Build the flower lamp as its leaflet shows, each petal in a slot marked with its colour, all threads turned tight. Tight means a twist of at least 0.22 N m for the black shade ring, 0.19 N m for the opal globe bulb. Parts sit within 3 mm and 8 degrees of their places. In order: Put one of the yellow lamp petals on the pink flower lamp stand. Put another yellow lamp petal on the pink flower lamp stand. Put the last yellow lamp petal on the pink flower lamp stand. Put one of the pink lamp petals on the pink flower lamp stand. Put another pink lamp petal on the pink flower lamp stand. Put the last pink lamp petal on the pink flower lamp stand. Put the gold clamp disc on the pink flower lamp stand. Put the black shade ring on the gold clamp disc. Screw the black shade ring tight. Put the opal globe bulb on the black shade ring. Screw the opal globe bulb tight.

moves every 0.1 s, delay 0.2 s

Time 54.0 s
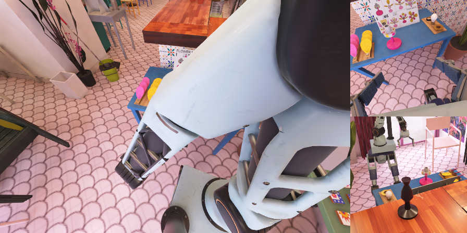C556 R498622312531566568594492465138e523502270

hold
B503502501
B512507505
B525513511
B537520515
B546525519
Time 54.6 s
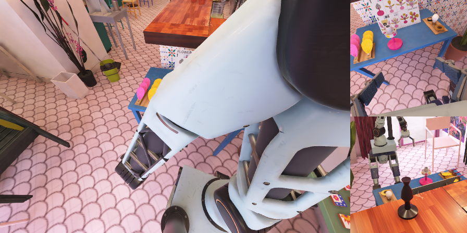C556 R498622313531566569594492466138e523502269

B551529521
B553530523
B554530523
B551528522
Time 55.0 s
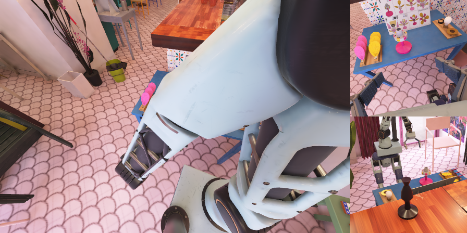C556 R498622312531566568594492466138e524502267

B543524518
B534519514
B523513510
B511506505
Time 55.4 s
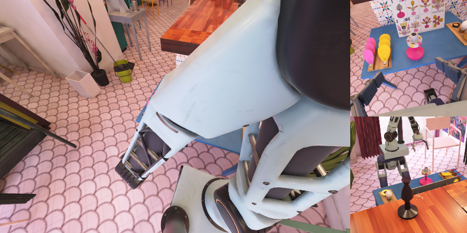C556 R498622312531566568594492465138e524502268

hold
hold
hold
hold
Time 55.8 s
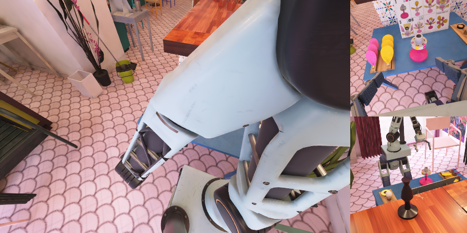C556 R498622312531566568594492465138e523502270

hold
R501502502500503502500
R502505505499508504496
R503509509499515508500
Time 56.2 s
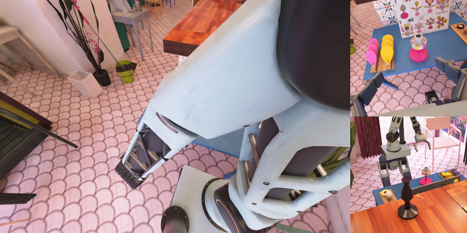C556 R498622313531566568593493464138e523502271

R504512513499521511493
R506515517499526513500
R506517519500530515496
R506518520501533516500
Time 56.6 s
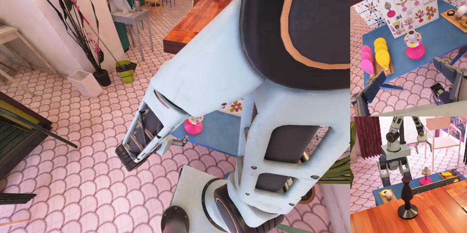C556 R499626317538572559582504443131e522503275

R505516520501532515496
R505516522501532515500
R504516523502532514496
R503515523503533513500
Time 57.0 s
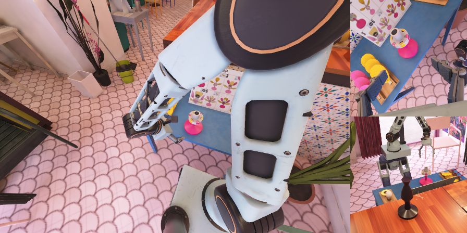C556 R502634326545581539542519411123e523508286

R502514523503533513496
R501513524503532513500
R500513525503533512496
R500513527503534511500e511515522
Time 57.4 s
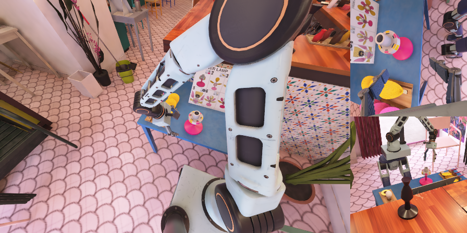C556 R503640336543588520490526404115e525513295

R499512528503534511496
R498511528502533511500
R496510529502534510496
R495509530502534510500
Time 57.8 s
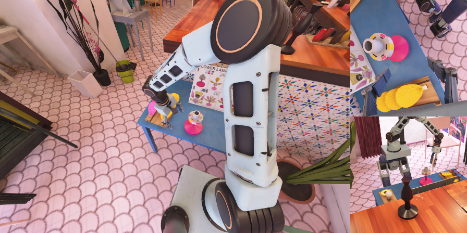C556 R503646347534594504440524423107e529519304

R493508530502534509497
R491507532501535509500
R489506533499534508500
R486505534498534508500
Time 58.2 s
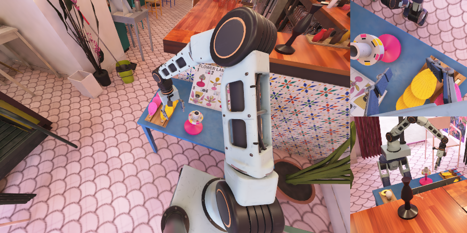C556 R500650362517598490405514472100e533529315

R484504534498534508500
R482503531497530507500
R483501527497526506500e501525515
R486500519498518504500e501518510
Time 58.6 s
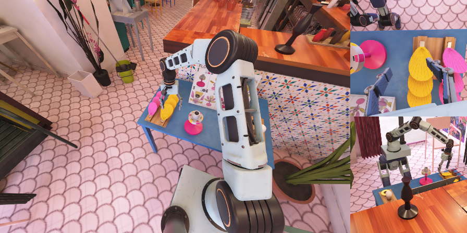C556 R494652375501599483401504516100e533538321

R491500511499511502500
R495500505500505501500
hold
hold
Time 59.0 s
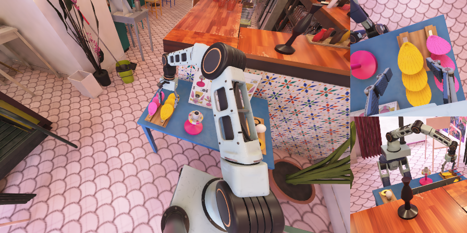C556 R489652382492598480408501539100e533546326

R500500500500500500500
hold
hold
R499504499
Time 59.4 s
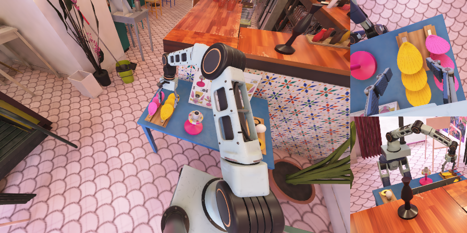C556 R489652383492598480408500539100e533546326

R498510498
R497518496500500501500
R496524496
R497526496
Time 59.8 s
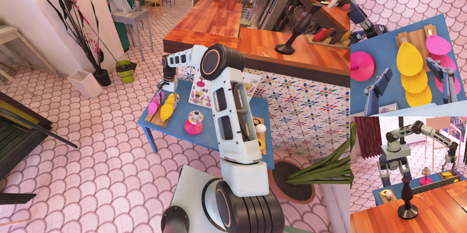C556 R488655382492598480408500539100e533547327

R498524497
R499518498
R500513498
R500506500
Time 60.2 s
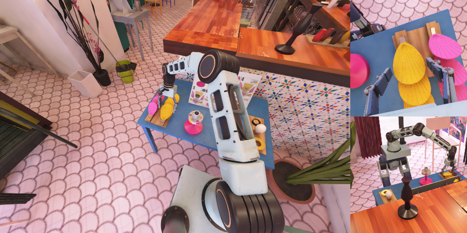C556 R487665380491598480408500539100e532552329

R500502500
hold
R500500500500500500482
hold
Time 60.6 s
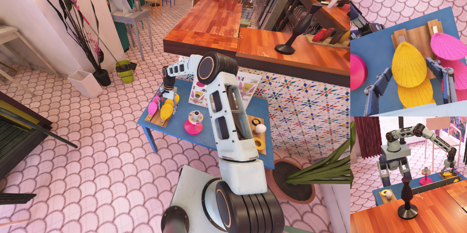C556 R487668380491598480408500539100e531553329

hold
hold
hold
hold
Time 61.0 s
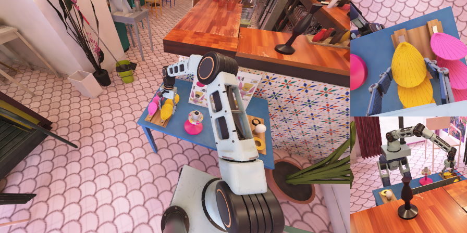C556 R487668380491598481408499539088e532553329

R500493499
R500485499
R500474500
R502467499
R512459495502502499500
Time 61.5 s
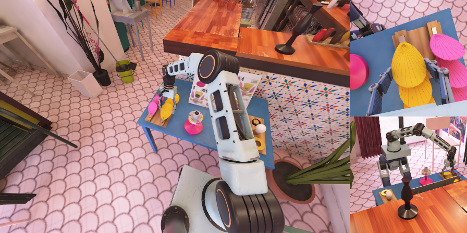C556 R487665380491598481408499539088e532551328

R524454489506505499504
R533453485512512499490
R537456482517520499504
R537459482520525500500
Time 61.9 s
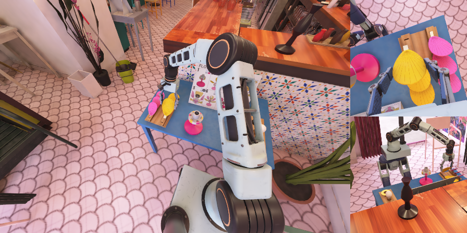C556 R493648378491599486410498543089e536536320

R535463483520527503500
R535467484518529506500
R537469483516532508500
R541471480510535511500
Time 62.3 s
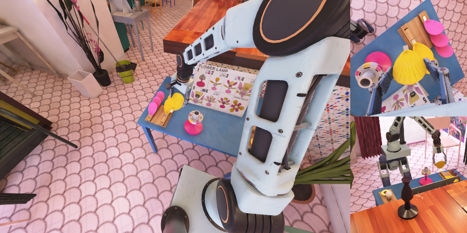C556 R508630370490598518430480568088e542509292

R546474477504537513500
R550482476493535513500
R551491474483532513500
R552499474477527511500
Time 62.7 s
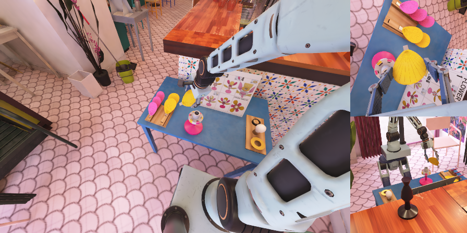C556 R529616360491591540485459590088e543498262

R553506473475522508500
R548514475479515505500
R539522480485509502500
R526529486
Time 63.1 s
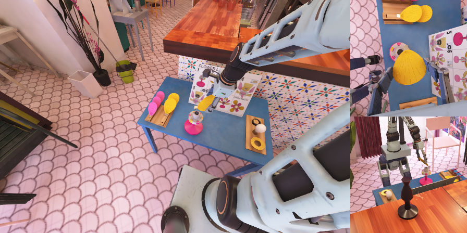C556 R551616348487598514525489596088e548499267

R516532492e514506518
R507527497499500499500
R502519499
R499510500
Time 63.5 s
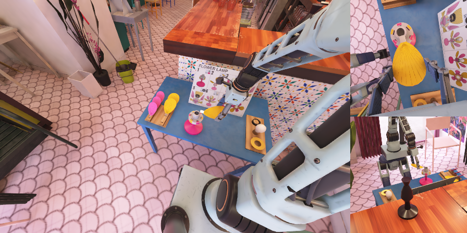C556 R560627343487599506530499595088e553501273

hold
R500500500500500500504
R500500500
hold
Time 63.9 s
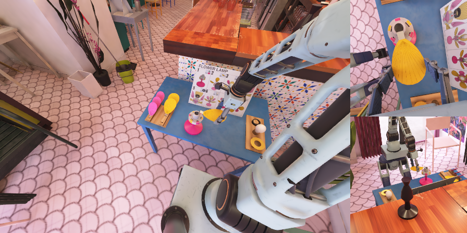C556 R561632343487599505531499595088e554503277

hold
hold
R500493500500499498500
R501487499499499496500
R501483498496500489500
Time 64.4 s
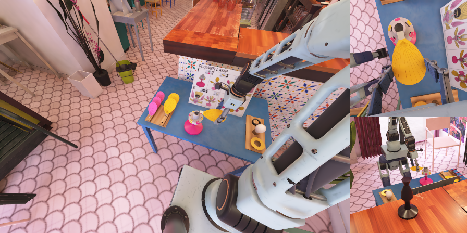C556 R561632343487599505531499595088e554503277

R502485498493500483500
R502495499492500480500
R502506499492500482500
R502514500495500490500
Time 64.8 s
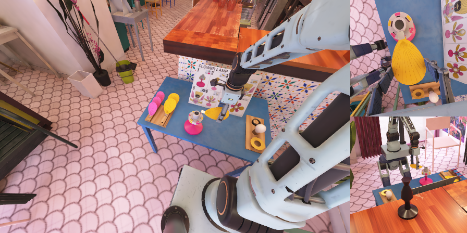C556 R562625342506600498530500595088e549501274

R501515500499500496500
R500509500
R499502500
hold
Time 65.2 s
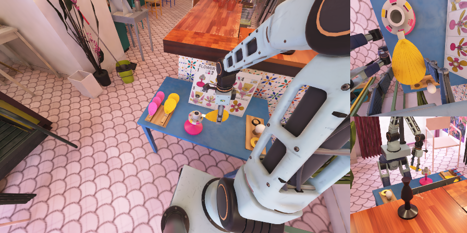C556 R562631342519598492530502595088e546504281

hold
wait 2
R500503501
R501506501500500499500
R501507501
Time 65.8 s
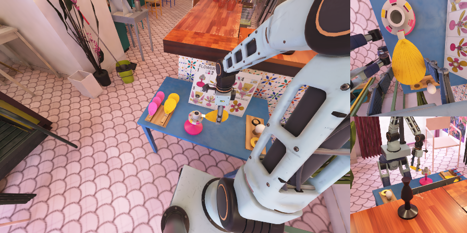C556 R562631342519598493530501595088e546504281

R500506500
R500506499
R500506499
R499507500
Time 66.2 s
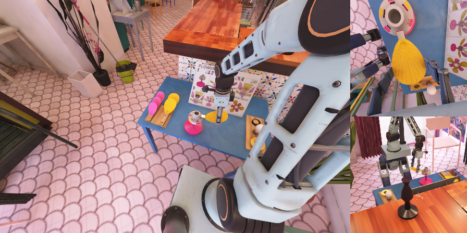C556 R562633342520598493530501595088e546505284

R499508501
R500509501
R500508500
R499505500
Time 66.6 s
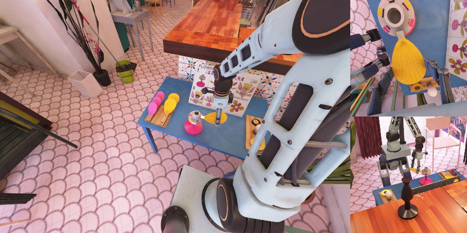C556 R562636342520598492530501595088e546506286

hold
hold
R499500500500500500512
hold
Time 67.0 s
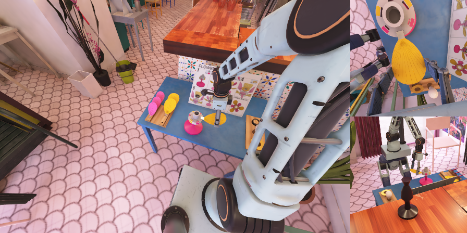C556 R562639342520598492530501595088e546506287

hold
hold
hold
hold
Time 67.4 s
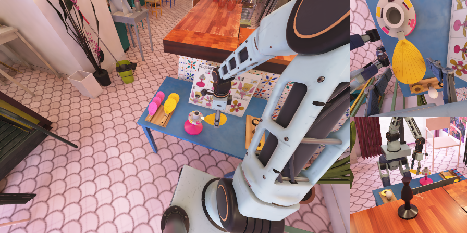C556 R562639342520598492530501595100e546506287

R501494501
R500486502
R495475507
R489469514501499501500
R480472530508496504500
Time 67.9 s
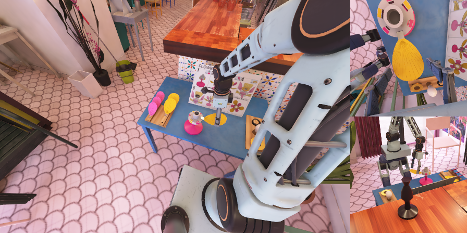C556 R562634343520598493530501595100e546506285

R473482542515494506500
R468490547520490508500
R466495548523487508500
R463502544523483506500
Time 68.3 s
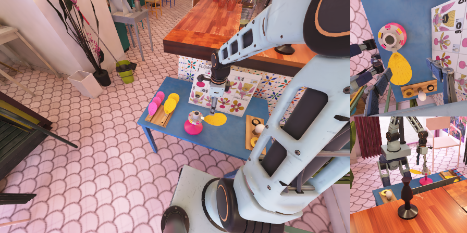C556 R550624360512598513522485596100e544503280

R459508541520480503500
R455515536511476497500
R454521531503474493500e493518535
R452526527497471491500
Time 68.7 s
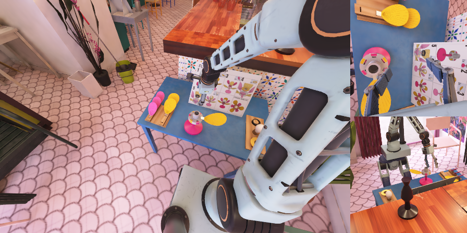C556 R536626376501592538500462592100e544504281

R453528524492468490500
R455529520489467491500
R457529517487466493500
R461527513485466495500
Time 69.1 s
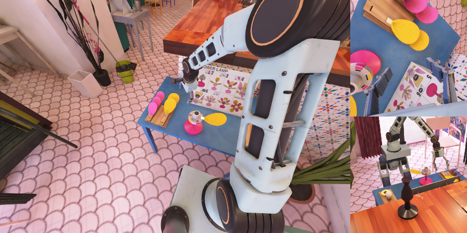C556 R516637387498595530454472584100e541513299

R465525511484469496500
R471521509486473498500
R476517507487477499500
R486511505491485500500
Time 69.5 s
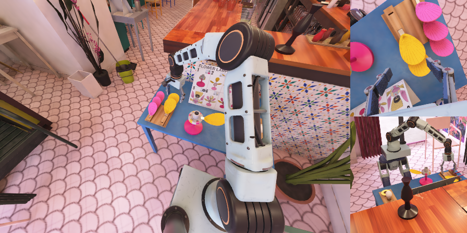C556 R499648393497600505418494556100e539534319

R492507502495492501500
R496502501498496501500
hold
R500500500
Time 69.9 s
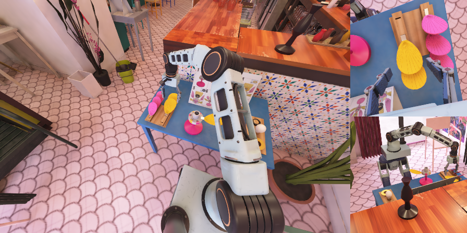C556 R494653395497600492408500539100e534550328

hold
R500501500
R500508500
R500516500501501500500
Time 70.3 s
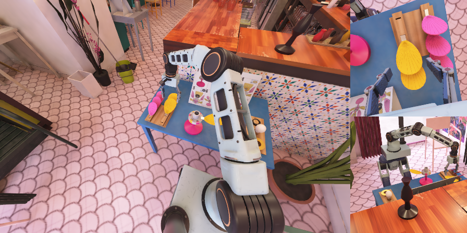C556 R494653395497600492408500538100e534550328

R499525499
R499530499e501515506
R499527500
R500519500
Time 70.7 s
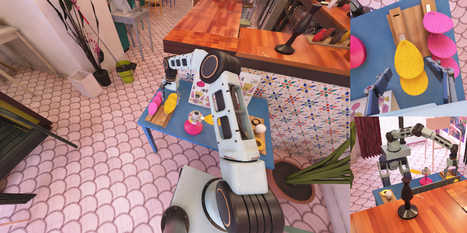C556 R493661394497600493408500539100e533553329

R500510500
hold
R500500500
R500499500500500500482
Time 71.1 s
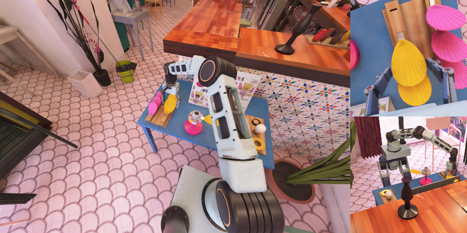C556 R493668394497600493408500539100e533558331

hold
R500500500
hold
hold
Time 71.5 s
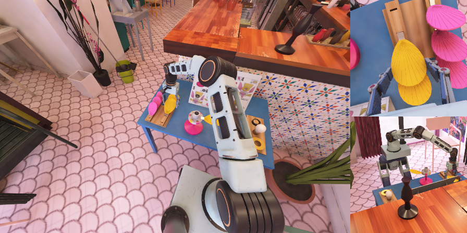C556 R493668394497600493408500539088e533558331

hold
hold
hold
R500501499
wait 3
R500493499
R500485499
R500473500
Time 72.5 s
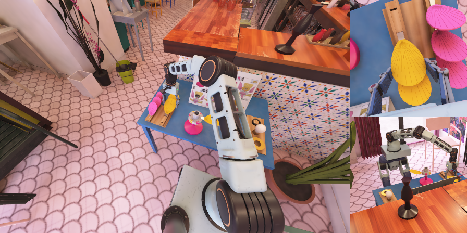C556 R493667394497600493408500539088e534557331

R502466499500499500500
R515459496500495500500
R530455491501490500500
R541456488502481500500
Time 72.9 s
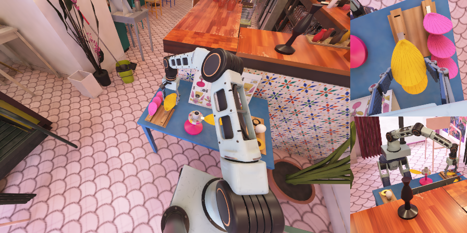C556 R496653393497600494407500536088e536547327

R544458486503473500500e537464476
R546459486503470499500e538467473
R546462486503472499500
R541477488502479499500
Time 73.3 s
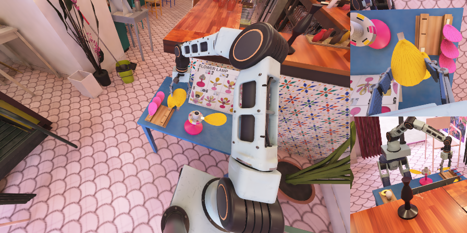C556 R512637388498600498400498507088e547534319

R532496491500488499500
R518509495499494499500
R506513499
R501510500
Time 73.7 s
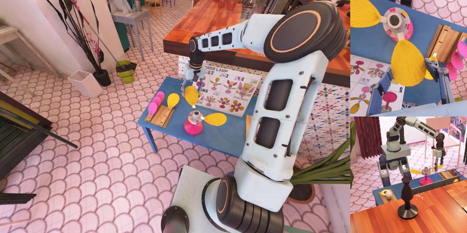C556 R527629383500600500402500481088e559525309

hold
hold
hold
R499502500
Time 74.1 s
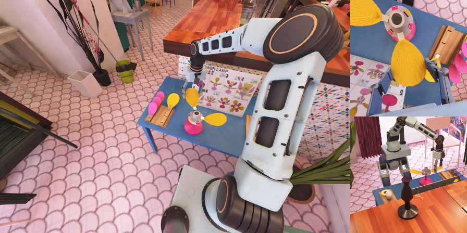C556 R528633383500600500402500480088e560526310

R499503500
R499504500499500500500
R499503500
R499504500499500500500
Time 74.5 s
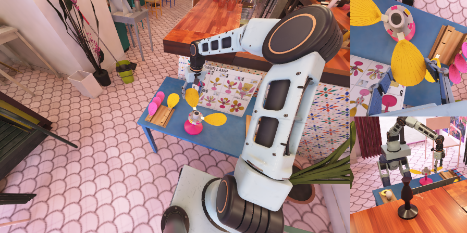C556 R528634383500600499402500480088e560527311

R499505500
R500505500
R500505500
R500507499
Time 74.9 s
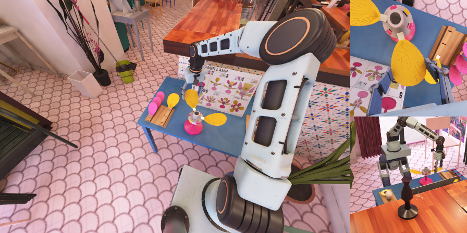C556 R527635383500600498402500480088e559528312

R500509499
R500509500
R500509500
hold
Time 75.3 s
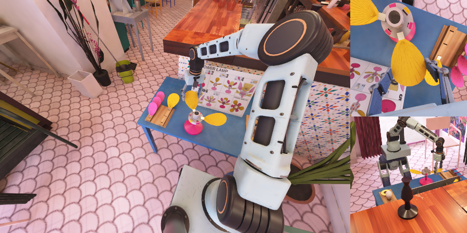C556 R527638383500600498402500480088e559529313

hold
hold
hold
R500500500500500500512
hold
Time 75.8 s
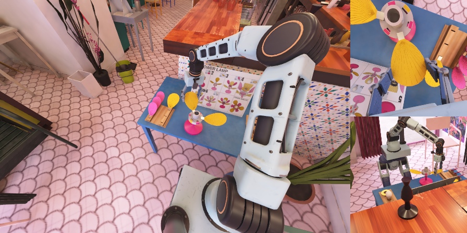C556 R527640383500600498402500480088e559529313

hold
R500500500
hold
hold
